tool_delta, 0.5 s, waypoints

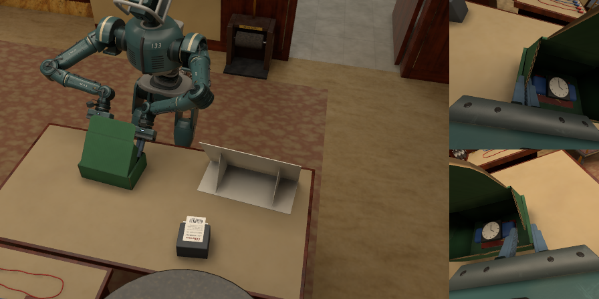R -556 1343 1371, -23 63 -74, -96 0 29, 28. L -351 1360 1284, -22 62 -75, -96 -1 28, 2. Base. Camera 1470, 2 72 70, 100 -2 0

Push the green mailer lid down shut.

R512564467501472499522 L498500502500499501498 B500500500
